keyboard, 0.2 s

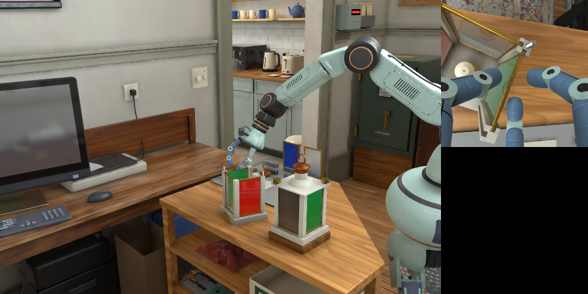R 44 520 1434, -54 82 -18, -32 0 95, 29, tips 0 -23 147, 19 12 146, -19 12 147. Base. Camera 693, -1 30 95, 100 3 0

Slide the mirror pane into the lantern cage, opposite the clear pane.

> d16 r8 w17 e2 l1
